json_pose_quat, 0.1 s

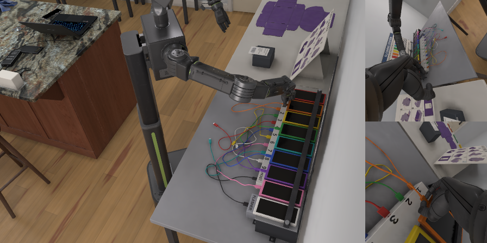R 571 -271 103, 4 -18 -98, 51 85 -14, 2, tips 17 28 91, 15 48 92, 5 38 52, -9 36 47, -18 35 43. L 400 182 316, 34 -6 -94, 18 98 0, 15, tips 14 -20 91, 14 -59 92, 6 -37 62, -8 -34 56, -17 -33 50. Base. Camera -87 -1458 1370, 8 70 -71, 97 -22 -11
{"right": {"position": [0.571, -0.271, 0.103], "rotation": [0.043, 0.259, 0.961, -0.084], "gripper": 0.002, "thumb": [0.017, 0.028, 0.091], "index": [0.015, 0.048, 0.092], "middle": [0.005, 0.038, 0.052], "ring": [-0.009, 0.036, 0.047], "little": [-0.018, 0.035, 0.043]}, "left": {"position": [0.400, 0.182, 0.316], "rotation": [0.176, 0.087, 0.980, -0.016], "gripper": 0.015, "thumb": [0.014, -0.020, 0.091], "index": [0.014, -0.059, 0.092], "middle": [0.006, -0.037, 0.062], "ring": [-0.008, -0.034, 0.056], "little": [-0.017, -0.033, 0.050]}, "base": [0.000, 0.000, 0.000]}

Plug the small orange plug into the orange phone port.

{"right": {"position": [0.575, -0.272, 0.100], "rotation": [0.076, 0.266, 0.961, 0.002], "gripper": 0.000, "thumb": [0.016, 0.052, 0.073], "index": [0.021, 0.025, 0.072], "ring": [-0.009, 0.036, 0.046]}, "left": {"position": [0.401, 0.181, 0.315], "rotation": [0.175, 0.087, 0.981, -0.016], "index": [0.014, -0.059, 0.091], "ring": [-0.008, -0.034, 0.055], "little": [-0.018, -0.033, 0.050]}}
